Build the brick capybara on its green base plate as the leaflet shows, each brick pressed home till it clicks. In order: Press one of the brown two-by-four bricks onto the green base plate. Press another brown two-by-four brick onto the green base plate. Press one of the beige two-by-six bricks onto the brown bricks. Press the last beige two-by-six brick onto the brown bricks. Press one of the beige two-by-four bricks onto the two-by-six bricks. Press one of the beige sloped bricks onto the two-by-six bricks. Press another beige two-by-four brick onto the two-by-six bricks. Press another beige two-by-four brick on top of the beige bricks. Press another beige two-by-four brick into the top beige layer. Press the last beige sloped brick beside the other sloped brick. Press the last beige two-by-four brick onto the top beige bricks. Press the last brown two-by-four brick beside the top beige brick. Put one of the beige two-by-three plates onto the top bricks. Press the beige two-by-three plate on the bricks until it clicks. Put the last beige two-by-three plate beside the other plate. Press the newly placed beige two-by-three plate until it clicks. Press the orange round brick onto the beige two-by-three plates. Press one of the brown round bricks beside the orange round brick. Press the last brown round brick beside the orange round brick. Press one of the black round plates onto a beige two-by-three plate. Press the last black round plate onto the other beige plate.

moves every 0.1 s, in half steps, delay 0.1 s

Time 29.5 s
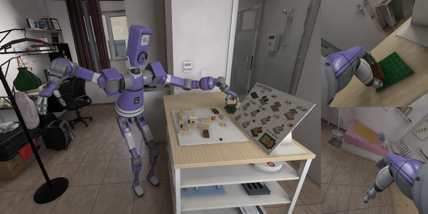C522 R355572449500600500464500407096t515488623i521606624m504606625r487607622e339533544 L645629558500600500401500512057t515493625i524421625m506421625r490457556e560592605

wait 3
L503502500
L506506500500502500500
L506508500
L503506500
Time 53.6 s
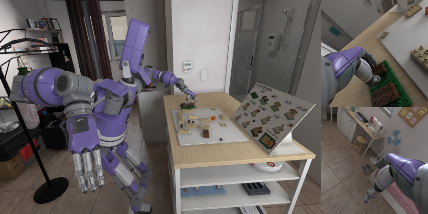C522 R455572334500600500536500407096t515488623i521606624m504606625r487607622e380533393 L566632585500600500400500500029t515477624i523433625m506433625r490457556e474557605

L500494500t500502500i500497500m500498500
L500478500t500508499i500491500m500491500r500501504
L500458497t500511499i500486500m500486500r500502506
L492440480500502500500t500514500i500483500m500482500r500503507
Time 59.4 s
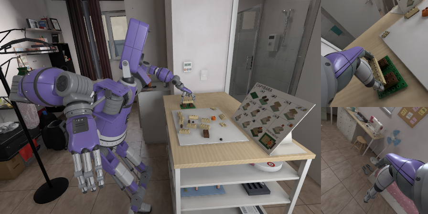C522 R455572334500600500536500407096t515488623i521606624m504606625r487607622e380533392 L558626589500600501400500499090t515503624i524398625m506398625r490457556e467548605

L496502501
L493502504500498500500
L493504504
L497506503
L500506500
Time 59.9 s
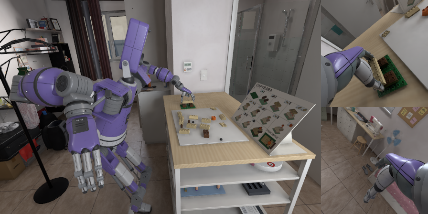C522 R455572334500600500536500407096t515488623i521606624m504606625r487607622e380533392 L557626589500600501400500498090t515503624i524398625m506398625r490457556e466547605

L500506500
L500508500
L500512500
L500516500
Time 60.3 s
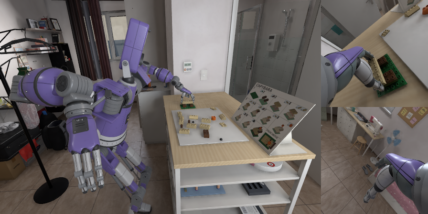C522 R455572334500600500536500407096t515488623i521606624m504606625r487607622e380533392 L557628589500600501400500498090t514503624i524398625m506398625r490457556e466548605

L500520500
L500520500499500501500
hold
hold
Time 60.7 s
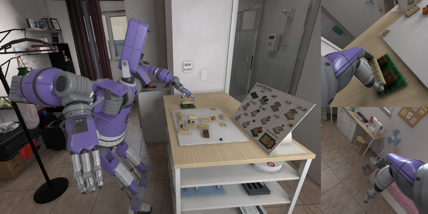C522 R455572334500600500536500407096t515488623i521606624m504606625r487607622e380533392 L557628589501600500400501498090t514503624i524398625m506399625r490457556e467548605

L500526500
L500534500
L500536500
L500538500
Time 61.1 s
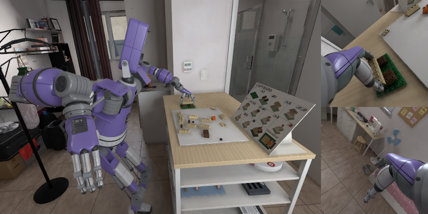C522 R455573334500600500537500407096t515488623i521606624m504606625r487607622e380533392 L557629589501600500400501498090t514504624i524398625m506399625r490457556e467549605

hold
L499536501
L499528501
L500520500
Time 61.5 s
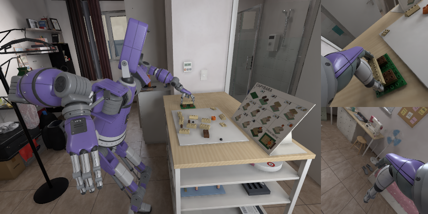C522 R454573333500600500536500407096t515488623i521606624m504606625r487607622e380533392 L557629589502600500400502498090t514504624i523398625m506399625r490457556e467549605

L500516500
L500514500
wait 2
L500508500t501475501i499512502m500512500
L500500500t500501500i500501500m500501500
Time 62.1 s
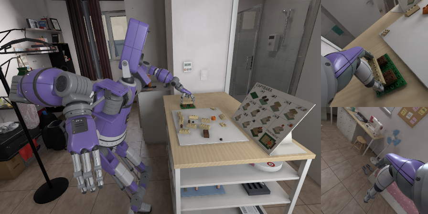C522 R455572334500600500536500407096t515488623i521606624m504606625r487607622e380533392 L557629589501600500400501498090t514503624i523398625m506399625r490457556e467548605

L500500500i500499500m500499500
L500500500t500501500i500499500m500499500
L500498500t500501500m500498500
L500494500t500500501i500499500m500498501
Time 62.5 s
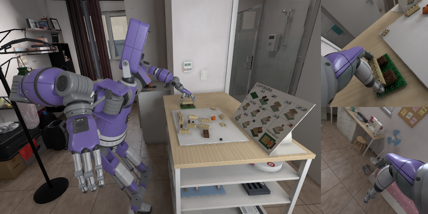C522 R455572334500600500536500407096t515488623i521606624m504606625r487607622e380533393 L557629589500600500400500498095t514506624i524395624m506397625r490457556e467548605

L500476500t501506499i500498499m500497500r500501504
L497456497500502500500i500498500m500498500r500502506
L494440481500512500500t501504499i500499500m500499500r500502506
L489438461500526500500r500501505e480484496
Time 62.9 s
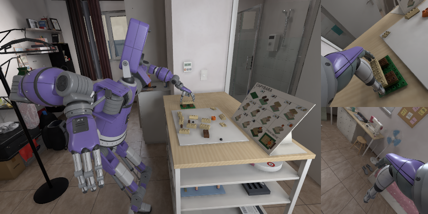C522 R455572334500600499536499407096t515488623i521606624m504606625r487607622e380533392 L557623589500600500400500498096t514511623i524394624m506394625r490459560e465546604

L483460437500542500500r500500504
L476490416500554500500i500501500
L475504408500558500500
L473506406499560501500
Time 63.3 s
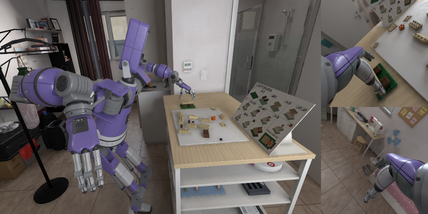C522 R455572334500600500536500407096t515488623i521606624m504606625r487607622e380533393 L553615577501600501403500526096t515513623i524394624m506393625r490460565e462544604

L472506408499560501500
L474506410499560501500
L474506407499560501500
L474506407500560500500
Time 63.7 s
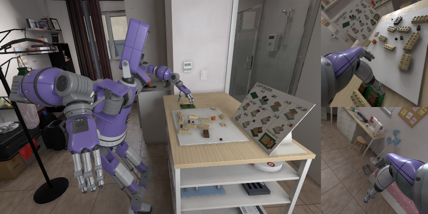C522 R455572334500600499536499407096t515488623i521606624m504606625r487607622e380533393 L547616556500600500425500566096t515512623i524394624m506393625r490459566e466549605

L474506407500560500500
L474504410499560501500
L472504408499560501500
L475506411500558500500
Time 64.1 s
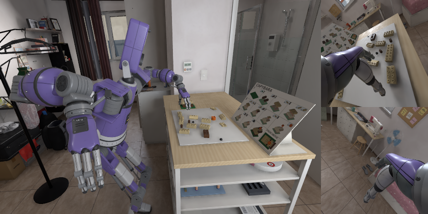C522 R455572334500600499536499407096t515488623i521606624m504606625r487607622e380533393 L541617536500600500462500593096t515512623i524394624m506393625r490459566e476561604

L476506416500554500500
L479506424500548500500e571562462
L483510437500540500500e558550463
L486518453499532501500e545538466
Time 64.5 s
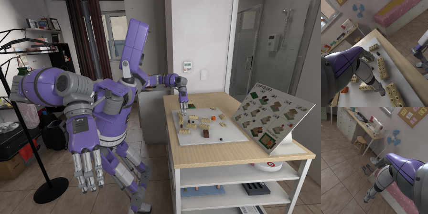C522 R455572334500600499537500407096t515488623i521606624m504606625r487607622e380533393 L535618518501600500502500600096t515512623i524394624m506393625r490459566e492576598

L491524470499518501500
L496526487500508500500
L497516497
hold
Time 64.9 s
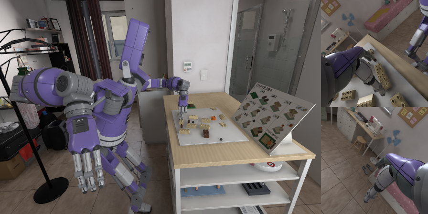C522 R455572334500600500537500407096t515488623i521606624m504606625r487607622e380533393 L533623511500600500518500598096t515512623i524394624m506393625r490459566e498582593

L500500500
hold
L500502500
L501514501
L500526503
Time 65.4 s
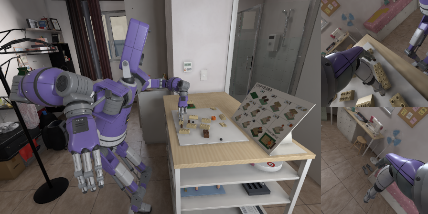C522 R455572334500600500536500407096t515488623i521606624m504606625r487607622e380533393 L533624511501600500518500598096t515512623i524394624m506393625r490459566e498582593

L499532501
L500530500
L500524500
L500516503
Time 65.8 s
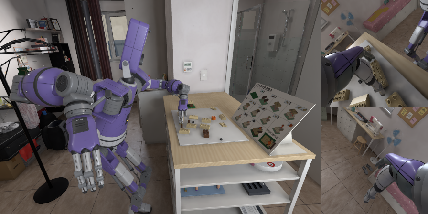C522 R455572334500600500536500407096t515488623i521606624m504606625r487607622e380533393 L533630511500600500518500598096t515512623i524394624m506393625r490459566e497584593

L499508501
L500504500
hold
L500500500500500503500
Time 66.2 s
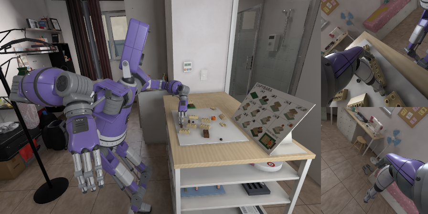C522 R455572334500600500536500407096t515488623i521606624m504606625r487607622e380533393 L533632511500600500518500598096t515512623i524394624m506393625r490459566e497585593

hold
L500500500500500500500
L500500500
hold
Lt500497501i500508502m500503500
Lt500495501i500510501m500505500
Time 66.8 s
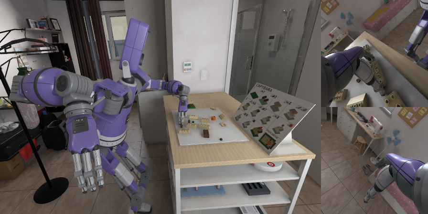C522 R455572334500600500536500407096t515488623i521606624m504606625r487607622e380533393 L533632511500600500518500598096t515512623i524394624m506393625r490459566e497585593

Lm500505500
Lt500501500i500500501m500505500
Li500499501m500505500
Lm500505500
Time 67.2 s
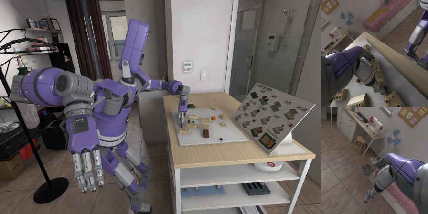C522 R455572334500600500536500407096t515488623i521606624m504606625r487607622e380533393 L533632511500600500518500598096t515510623i524400625m506399625r490459566e497585593

Li500499500m500505500
Lt500487503i500503500
Lt500469504i499512502m500511500r500500498
Lt501453502i499520503m500519499r500500497
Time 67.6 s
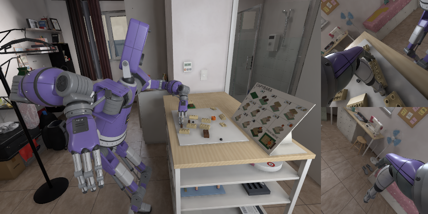C522 R455572334500600500536500407096t515488623i521606624m504606625r487607622e380533393 L533632511500600500518500598095t515511623i524400626m506403625r490459566e497585593

L500496500t502451499i499522502m500524498
L500478500i499523502m500525498r500500497
L501458501500498500500r500500497
L506444519500486500500
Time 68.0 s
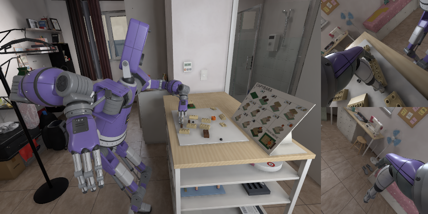C522 R455572334500600500536500407096t515488623i521606624m504606625r487607622e380533393 L533630511500600500518500598090t515507624i524401626m506402625r490459562e497584593

L513442537500472500500t501453499r500500497
L519460559500458500500
L524484573500448500500
L528494580500442500500r500499498
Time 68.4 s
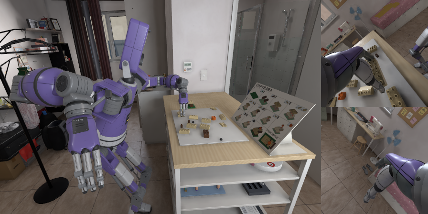C522 R455572334500600500536500407096t515488623i521606624m504606625r487607622e380533393 L536619519500600500499500600090t515507624i524401626m506402625r490459559e491576598

L529496582500440500500
L529496585500440500500
L528496580501442499500r500499499
L528496580501442499500e453450505
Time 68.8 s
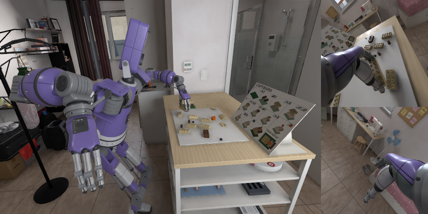C522 R455572334500600500536500407096t515488623i521606624m504606625r487607622e380533393 L542618537499600500456500590090t515507624i524401626m506402625r490458557e476561604

L528496583500440500500e460458501
L527494582500442500500e465462500
L527494582501442499500e473468498
L528496580501442499500
